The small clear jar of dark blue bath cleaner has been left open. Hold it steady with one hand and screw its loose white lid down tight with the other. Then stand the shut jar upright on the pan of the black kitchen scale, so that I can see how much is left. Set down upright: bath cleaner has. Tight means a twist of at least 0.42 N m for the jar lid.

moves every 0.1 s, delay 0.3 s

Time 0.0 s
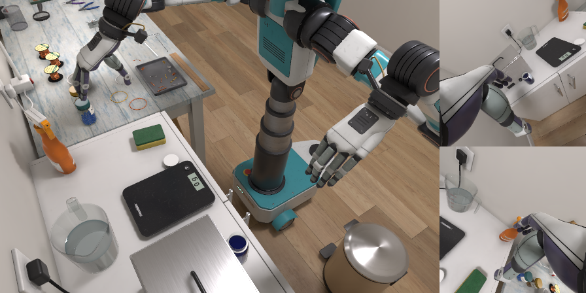C549 R426628405500600500414500449093t515490622i521603619m504605623r487605619l472601598e443611494 L554627346500600500586500551093t515510622i521397619m504395623r487394619l472398598e631635376

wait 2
Ri501500500r500493502l500498501
Ri502500500m501500500r500464501l501481507
Rm502500500r501442485l504457503
Rm502500500r503441464l509441481
Ri501500500r504464462l509453467
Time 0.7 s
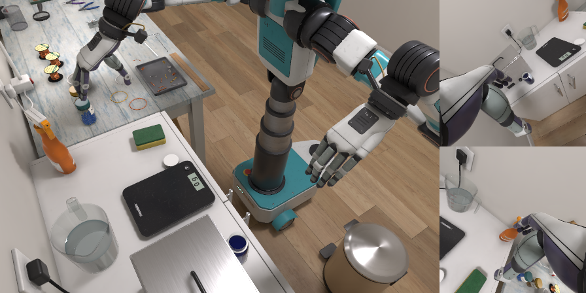C549 R426628405500600500414500449093t515490622i521603619m504605623r487604620l472601599e443611494 L554627346500600500586500551093t515510622i521397619m504395623r487394619l472398598e631635376

Rr503486474
Rr501498490l503494489
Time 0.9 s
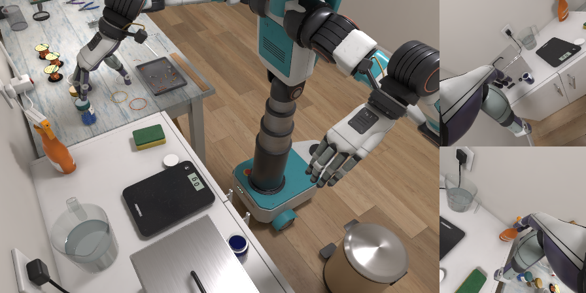C549 R426628405500600500414500449093t515490622i523603619m505605623r487568620l473580605e443611494 L554627346500600500586500551093t515510622i521397619m504395623r487394619l472398598e631635376

Rr500499494l502499494
R502501500t500504500i500497501m500496500 L500501500500499501500t500496500i500503501m500504500r500504500l500502501
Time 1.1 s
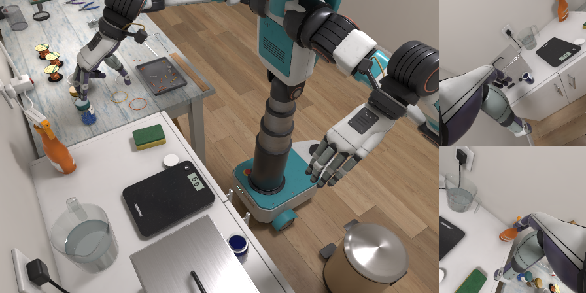C549 R426628405500600500414500449093t515490622i523603619m506605623r490535591l479539586e443611494 L554627346500600500586500551093t515510622i521397619m504395623r487394619l472398598e631635376

R504503500t500507500i500494502m500493500 L499503499501498502500t500493500i500506502m500507500r500507500l500505503
R507507499t500510500i500491503m500490500r500499499 L497506498502496504500t500490500i500509503m500510500r500510500l500507504
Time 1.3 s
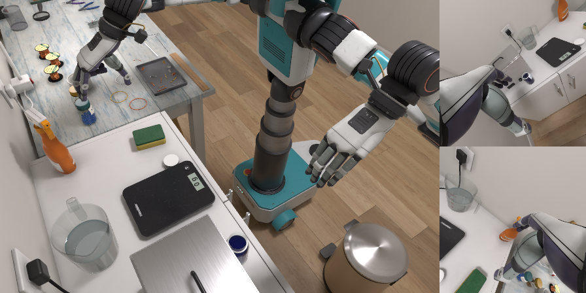C549 R426628405500600500414500449093t515490622i524603619m506605623r491533581l481533574e443611494 L554627346500600500586500551093t515510622i521397619m504395623r487394619l472398598e631635376

R510511498500501500500t500511500i500492502m500489500 L495509497502494507500t500498500i499500500m500501500r500505500l500504502
R515516498500502500500t500511500i500492502m500489500 L494514497503491510500t500489501i500504501m500503500r500505500l501504502
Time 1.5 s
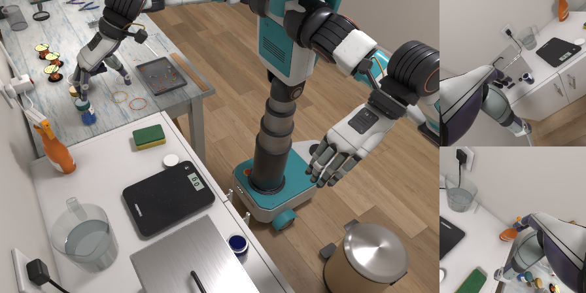C549 R427628405500600500414500449093t515491622i524603619m506604623r491532579l482533571e443611494 L554627345499600500586500552093t515509622i521397619m504396623r487396620l472399599e631635376

R519520497t500509500i500491501m500495500 L492518495504488513500t500498500i500502501r500501500l500501500
R521523496500501500500t500502500m500495500 L490522494504486516500t500497500i500505501m500505500r500503500l500502501
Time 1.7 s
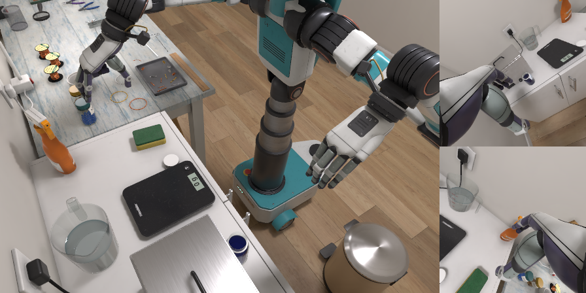C549 R428630404500600500414500449085t515497622i524597621m506598623r491532578l482533570e443612494 L553628345497600502584502554085t515503622i521403621m504402623r488402620l472403601e632636377

R522524496500502500500t500501500i500496500m500496500 L488525493505484519500t500497500m500502500
R522524497500502500500 L487528493506482520500t501483499i500509501m500505500
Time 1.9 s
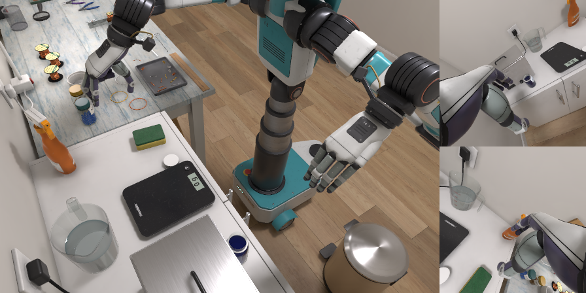C549 R431633404500600500413500450072t515504622i524592622m506591623r491531578l482533570e443614494 L551631344489599503580507560083t515500622i521403621m504402623r488405620l472406602e633639379

R522523497500502500500t500502500 L486530493506481520500t500500499i500501500m500502500
R522524496t500502500i500498500m500498500 L485530493506481521500
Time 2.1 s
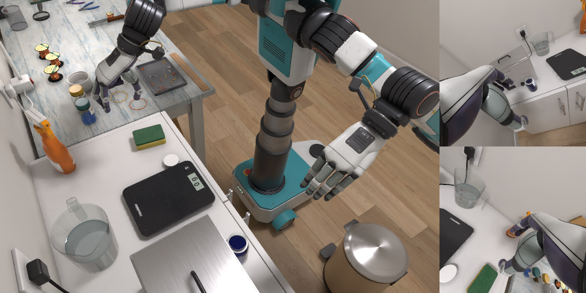C549 R436638403500600500413500451064t515508622i524586623m506588623r491531578l482533570e443617493 L548636343477597505572513568077t515498622i521406622m504405623r488406620l472406603e634645384

R522524496500501500500t500507499i500496500m500496499r500499497l501499498e503507494 L486530493506482521500
R521524497500502500500t500499500i500500501m501500500r500500499l500500501e502499495 L486530493506481521500t500504500
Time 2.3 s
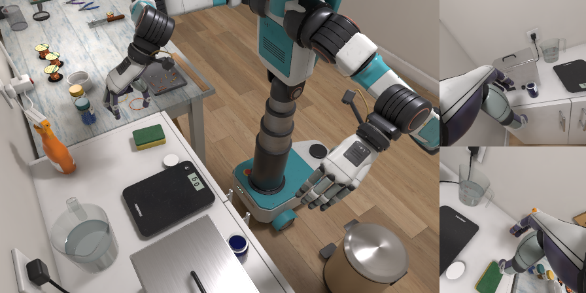C549 R441644402500600500412500453062t515508622i524585623m506585623r491531578l482533570e444621491 L545642341462592505560520578069t515492623i521409622m504407623r488407620l472407603e636652390

R521523497500502500500t500499500i500502500m500502500e503502494 L485531493506481521500
R519524497i500502500r500500501e505510492 L485531494506481521500
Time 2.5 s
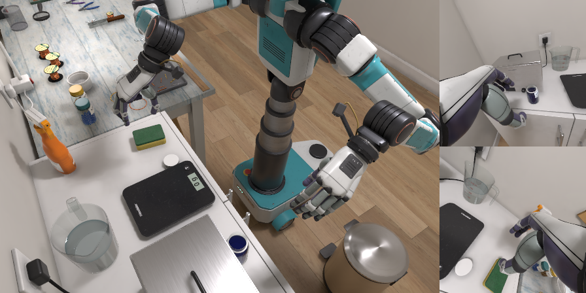C549 R445649401500600500411500453060t515509622i524585623m506585623r491531578l482533570e445624490 L541649340447585503544524587069t515493622i521410622m504409623r488407620l472408603e635660396

R516526497500501499500m500501500e505513493 L485531494506481521500
R512525498e504512495 L484530494506482520500
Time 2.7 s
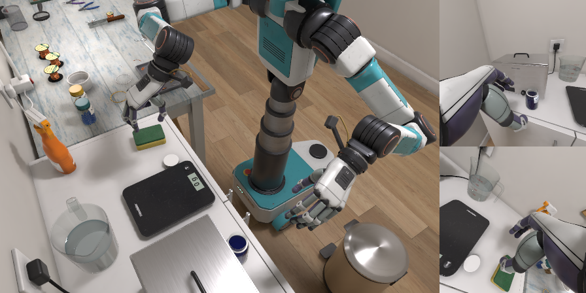C549 R450655400499600500411499455055t515512622i524583623m506583623r491531577l482532569e445624489 L537655338434575499527525593073t515496622i521409622m504408623r488407620l472408603e632669403

R510525499l501500500 L484530495506482519500e446538543
R507524499 L485528495506483518500e454526538
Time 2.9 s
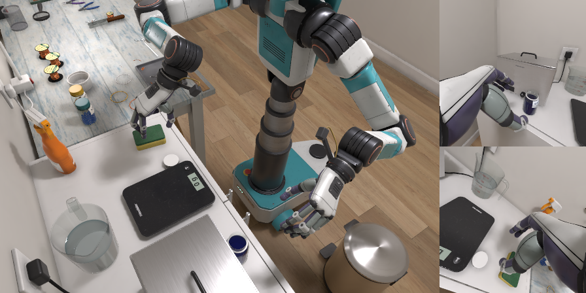C549 R455660399500600500410500456060t515510622i524585623m506585623r491531578l481532570e446626487 L533662336424564492509523597074t515497622i521408622m504408623r488407620l472408603e626679411

R505524499 L487524496505485516500e465516530
R504522499 L489520497504488513500e472511522
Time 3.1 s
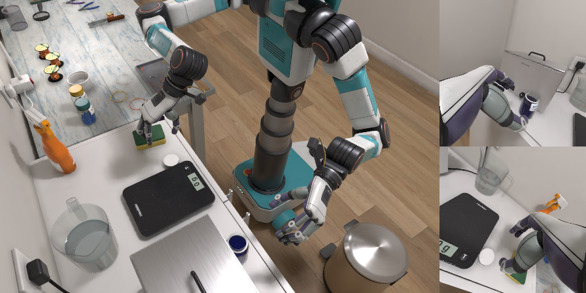C549 R457666399500600500410500456060t515510622i524585623m506585623r491531578l481532571e447629486 L530668334416552484492519598074t515497622i521408622m504408623r488407620l472408603e615689421

R503518500 L491516497503491511500e477508517
R502512500 L494512498503493508500e483505512
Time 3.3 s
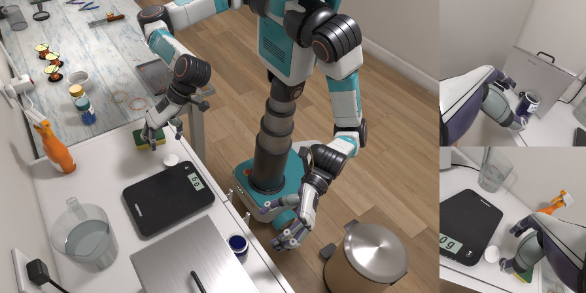C549 R459671399500600500410500456060t515510622i524585623m506585623r491531578l482532570e448631486 L526674333412541474477512597074t515497622i521408622m504408623r488407620l472408603e605695429

R502508500 L497507499502495504500e490502507
R501504500 L498503500501498502500e495501503
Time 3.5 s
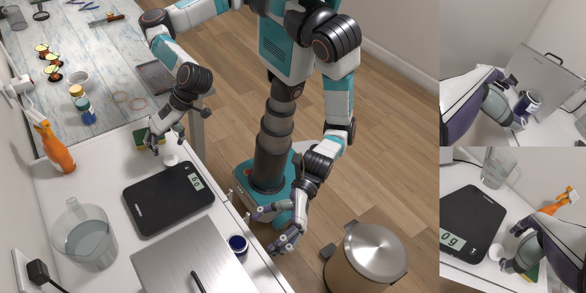C549 R460677398500600500410500456060t515510622i524585623m506585623r491531578l482532570e449634485 L523678332411532467467506594074t515497622i521408622m504408623r488407620l472408603e598698434

R500501500 L499501500500499501500e498501501
Le500500501
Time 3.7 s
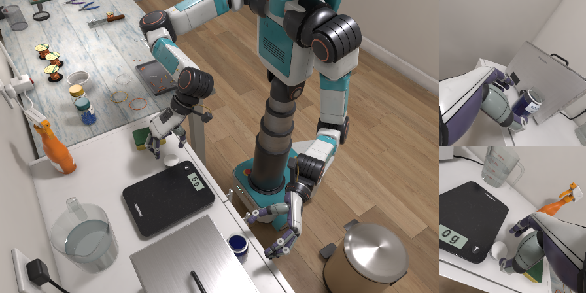C549 R460680398500600500410500456060t515510622i524585623m506585623r491531578l482532570e449636485 L522681331411527463462501592074t515497622i521408622m504408623r488407620l472408603e594699437

hold
hold
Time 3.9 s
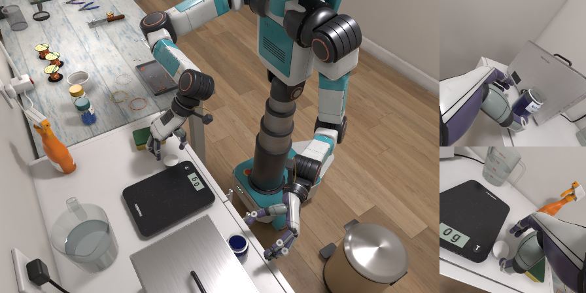C549 R461681398500600500410500456060t515510622i524585623m506585623r491531578l482532570e449636485 L521682331411526462460500592074t515497622i521408622m504408623r488407620l472408603e593699438

hold
R500504501 L497501498t500499500i500501500m500501500r500501500l500501500
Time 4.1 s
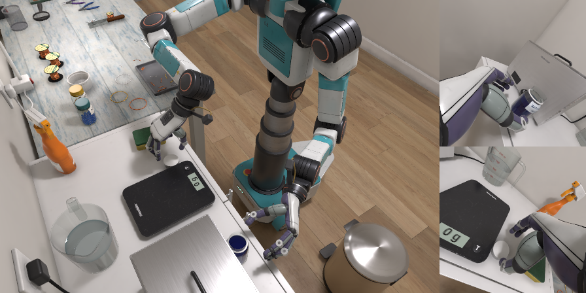C549 R460681398500600500410500456060t515510622i524585623m506585623r491531578l482532570e449636485 L521682331412526461460500592074t515497622i521408622m504408623r488407620l472408603e593699438

R500508501 L492502496e498501492
R500514500 L485503493e497501487
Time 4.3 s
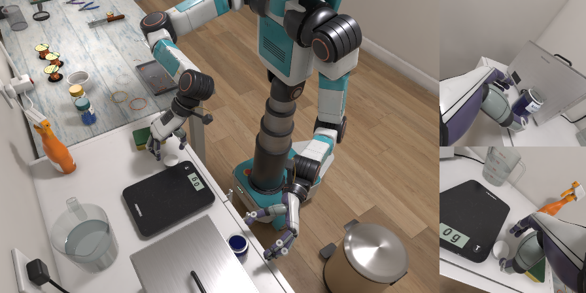C549 R460681398500600500410500456060t515510622i524585623m506585623r491531578l482532570e449636485 L521682331412526461460500592074t515497622i521408622m504408623r488407620l472408603e593699438

R500518500 L480503491l501501501e493501483
R500518500 L479502490l501502501e492500482
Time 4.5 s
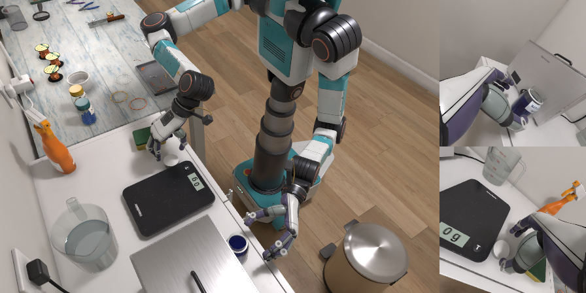C549 R460682398500600500410500456060t515510622i524585623m506585623r491531578l482532570e449637486 L520682330412526461460500592073t515497622i521409622m504409623r488408620l472408603e593699438

R499515500t500502500m500498500 L480500491t500499500i500508501m500502500r500501500l500495498e492500482
R500511500t500505500i500497500m500495500 L485499493t500496500i500512501m500505500r500504500l500497499e495500486
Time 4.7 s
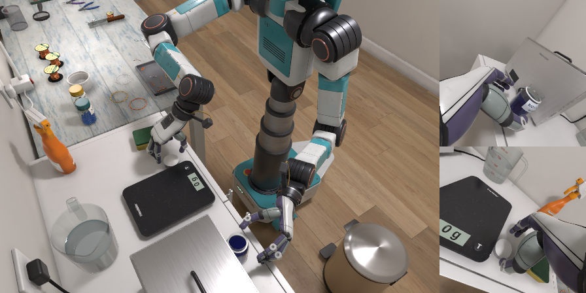C549 R460686398500600500410500456060t515510622i524585623m506585623r491531578l482532570e450638486 L516683328412526461460500592072t515496622i521409622m504409623r488408620l472409603e592699435

R501507500 L491500496t500496500m500505500r500504500l500501500e498499490
R501502500i500497500m500495500 L496499499t500496500i500506500m500505500r500504500l500503501
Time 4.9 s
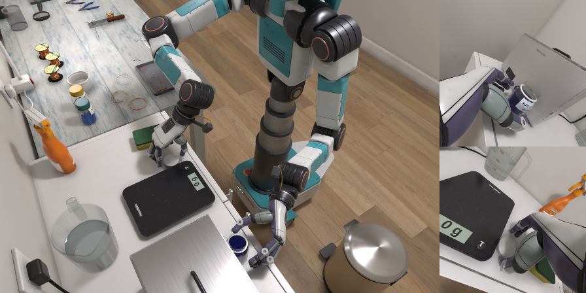C549 R460689398500600500410500456060t515510622i524585623m506585623r491531578l482532570e450640486 L511683326412526461460500592072t515496622i521410622m504409623r488408620l472410604e590700431

Ri500497500m500495500 L499500500t500497500i500505500m500505500r500504500
Rt500501500i500497500m500495500 Lt500497500i500501500m500505500r500504500l500499500
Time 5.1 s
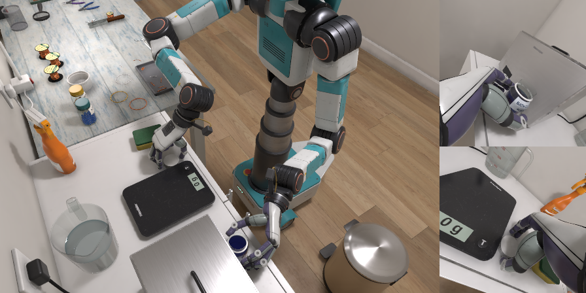C549 R460692398500600500410500456054t515513622i524583623m506582623r491531578l482532570e451642486 L508683325412526461460500592063t515494622i521419623m504412623r488411620l472406602e589700428

Rt500502500m500495500 Lt500497500i500499500m500505500r500504500
Rt500503500i500497500m500495500 Lt500496500m500505500r500505500
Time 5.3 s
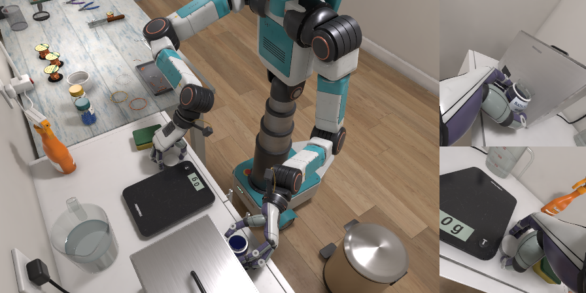C549 R460692398500600500410500456050t515515622i524582623m506579623r491531578l482532570e451642486 L508683325412526461460500592058t515492622i521421623m504415623r488413620l472409603e588699426

Rm500495500 Lt500501500m500505500r500505500l500503501
Rt499498500i500496500m500501500 Lm500505500r500505500l500504501
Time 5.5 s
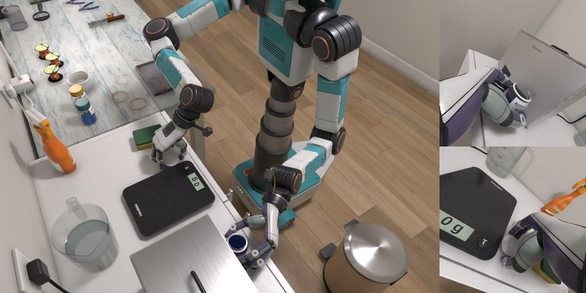C549 R460692398500600500410500456047t515515622i524580623m506576623r491531578l482532570e451642486 L508683325412526461460500592055t515490622i521422623m504419623r488416620l472408603e588699426

Ri500494500m500501500 Lt500493500i500504500m500502500r500506500l500505502
Ri500493500 Lt501479497i500510499m500504499r500506500l500506502
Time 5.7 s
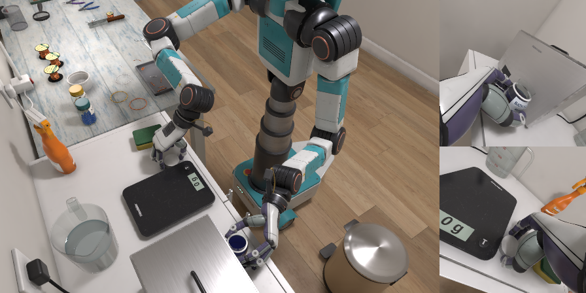C549 R460692398500600500410500456045t516516622i524578623m506574623r491531578l482532570e451642486 L508683325412526461460500592053t515489622i521421623m504421623r488419620l472408603e588699426

Ri500493500 Lt502467493i500516498m500508498l500508502
Rt501507499i500496499m500497499 Lt502466491i499517498m500510497r500506499l500510502
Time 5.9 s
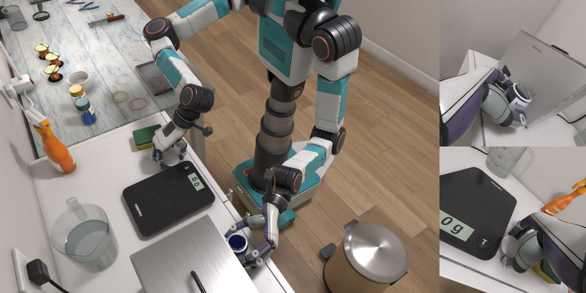C549 R460692398500600500410500456045t515515622i524576623m506574623r491531578l482532570e451642486 L508683325412526461460500592053t515491622i521421623m504423623r488422620l472411604e588699426

Rt502521496i499491498m500490497r500499497l501500498 Lt502466490i499520497m500513497l500509502
Rt503533491i498485497m499485495r500499496l502499496 L500499500l500507501
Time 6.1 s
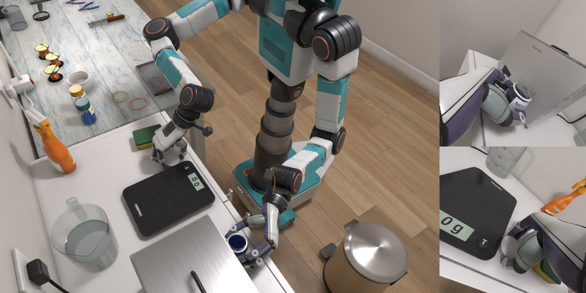C549 R460692398500600500410500456045t515514622i524572623m506574623r491531578l482532570e451642486 L508683325412526461460500592049t516487622i521423623m504423623r488423620l472415606e588699426

R500497500t503534489i497481496m499485495r500499496 L500497500
R500492501t503534489i497479495m499484495r500499496l502499496 L500493501t501466490e506498493
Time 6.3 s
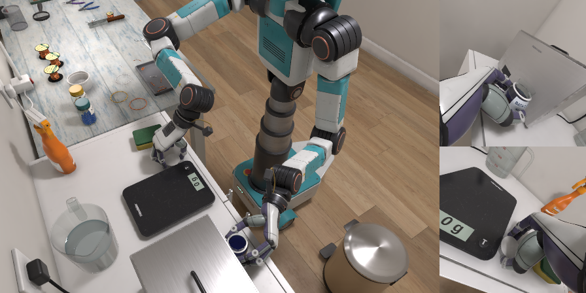C549 R460692398500600500410500456042t515515622i524572623m506573623r491531578l482532570e451642486 L508683325412526461460500592048t516486622i521423623m504423623r487423620l472422607e588699426

R500486501500498500500r500499496l501499496 L500486501
R500482501500495500500r500499496l501499496 L500482502500501500500
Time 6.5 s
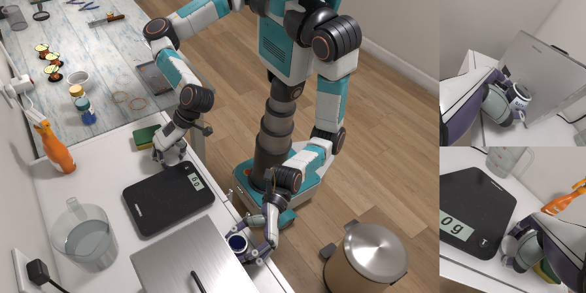C549 R460692398500600500410500456039t515517622i524572623m506572622r491530576l483531567e451642486 L508683325412526461460500592048t516486623i520423623m504424623r487424620l472426608e588699426

R499479502500488500500r500499496l501499496 L496479507500503500500
R498477503500481500500r500499496l501500497 L492480512500505500500
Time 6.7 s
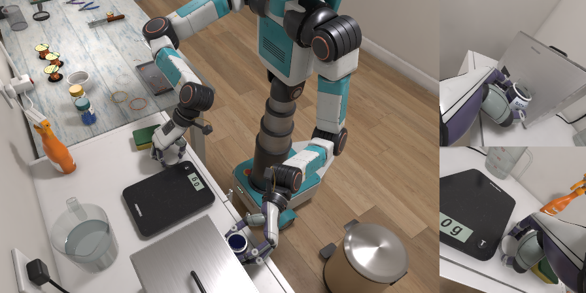C549 R460690398500600500410500456039t515518622i524572623m505571622r492530574l483531565e451641486 L508682325412526461460500592048t516487623i520423623m504424623r487424620l472427608e589699425

R497478505500473500500r500499496l501500498 L487483519500507500500
R497480506500465500500r500499496l500501498e485483530 L482489526500510500500
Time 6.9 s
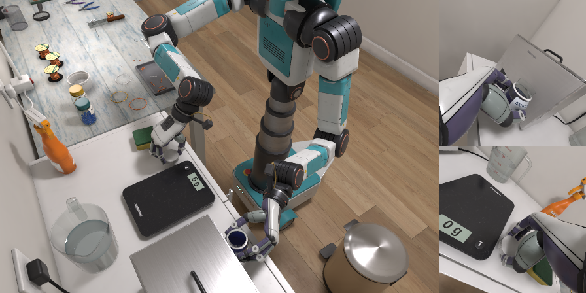C549 R460686398500600500413500451039t515517622i524572623m505571622r492529572l483530562e450639487 L507678325411526462461500592048t516487623i520423623m504424623r487424620l472427608e590699423

R496481506500461500500e486482531 L478494533499513501500e513496496
R496482506500459500500r500500496l500501499 L476497537500514501500e513496496
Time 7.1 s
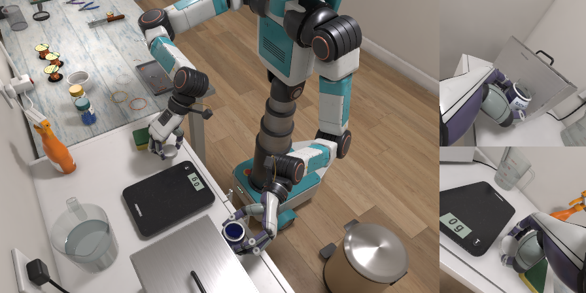C549 R460681399500600500423500437039t515517622i524572623m505571623r492528570l484530560e447636491 L505673329410526466465500594048t516487623i520423623m504424623r487424620l472427608e591698421

R496482507500458499500 L474499538500515500500t500466489m501512497r501506499
R495482507500457499500 L473499538499515500500
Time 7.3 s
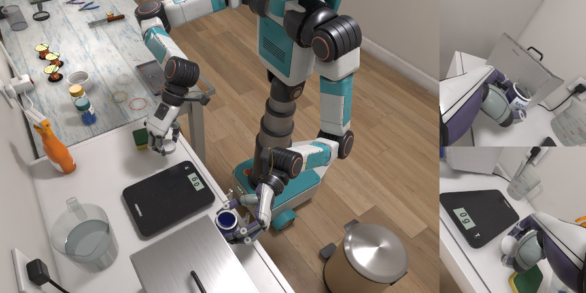C549 R459677400500600500443500417039t515517622i524572623m505571623r492528568l484530558e444633497 L500672335407526474473500596048t516487623i520423623m504424623r487424620l472427608e592698420

R495482506499458499500 L474499537500515500500
R495482506499459499500 L475499536500515500500e506495488
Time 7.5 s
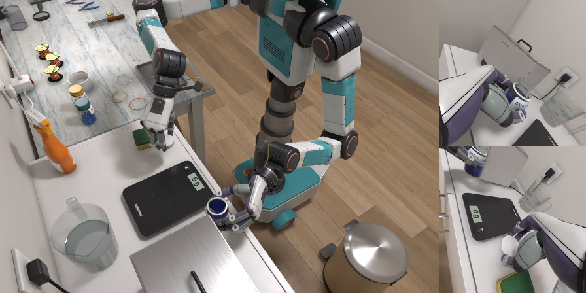C549 R458673402499600501472500404039t515518622i524571623m505571623r492528566l483531557e441629503 L495671344405526484483500599048t516487623i520424623m504424623r487424620l472427608e595697420

R495480507500459500500 L475499537500515500500e504495487
R495479508500458500500 L474499537500515500500e500496486
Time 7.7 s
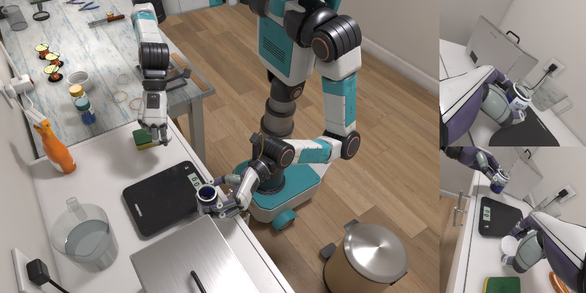C549 R457669403499600500505500400039t515518622i524571623m505571623r492528566l483531557e440626507 L488671353403526495495500600048t516486623i520423623m504424623r488424620l472427608e596696419

R495479508500457500500 L473499538500515500500e496497485
R495480508501457500500 L473500538500515500500e493497484
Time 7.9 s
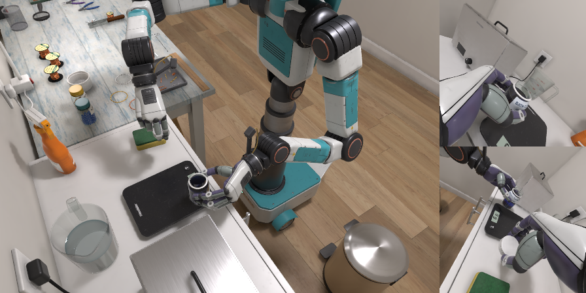C549 R456665405500600500535500406039t515518622i524571623m505571623r492528566l483531557e440626508 L483671362404526506506501600048t516486623i520423623m504424623r488424620l472427608e597696417

R495483508501457500500 L473500537500515501500e490497483
R495487508501457500500 L473499537500515501500
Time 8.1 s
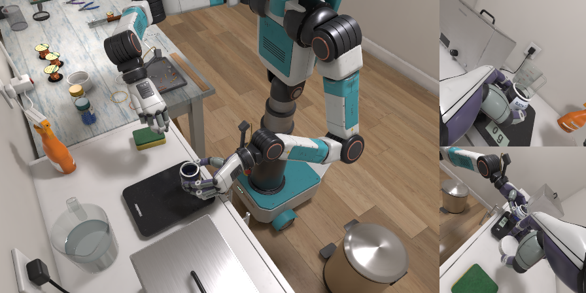C549 R454660407500600499563500422039t515518622i524571623m505571623r492528566l483531557e441625505 L477671371405526516517501599048t516486623i520423623m504424623r488424620l472427608e597695414

R496493507501457501500 L473499538500516500500t499466489
R497497506501457501500e517481462 L473499538500516500500
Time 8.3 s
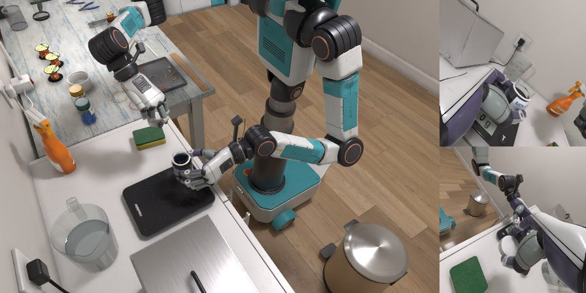C549 R453656408500600499585500447039t515518622i524571623m505571623r492528566l483531557e442623498 L471671380407526527528501596048t516486623i520423623m504424623r488424620l472427608e595694411

R497500506501458501500t502534488m501484494r500501498l501500500e517473465 L473498537500515500500
R496501507501460501500e518472470 L474498535499514500500
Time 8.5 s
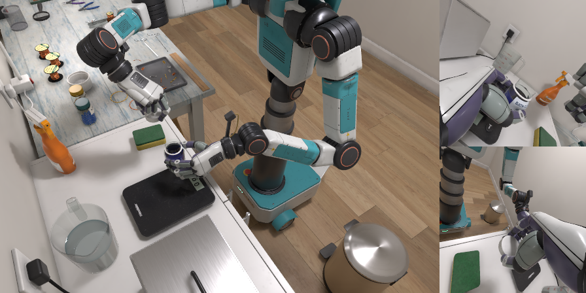C549 R452653410500600499597499477039t515518622i524571623m505571623r492528566l483531557e444621491 L465671389411525538539501592048t516486623i520423623m504424623r488424620l472427608e592694408

R496502506501466501500e517478475 L478499530499512500500
R497501504501472501500e516479481 L482499524500510500500
